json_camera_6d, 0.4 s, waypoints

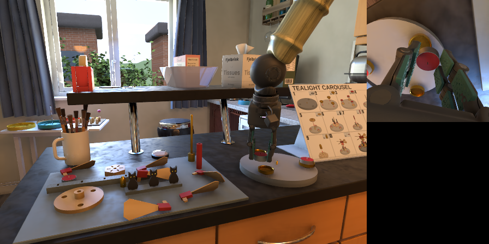R 225 86 671, 5 93 37, -93 -9 35, 35. Base. Camera 311, 0 -98 -21
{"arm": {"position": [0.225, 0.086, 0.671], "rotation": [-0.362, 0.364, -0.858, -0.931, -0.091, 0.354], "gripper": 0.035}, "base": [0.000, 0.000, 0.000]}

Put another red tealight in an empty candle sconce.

{"arm": {"position": [0.237, 0.097, 0.666], "rotation": [-0.360, 0.363, -0.859, -0.931, -0.076, 0.357], "gripper": 0.026}, "base": [0.000, 0.000, 0.000]}
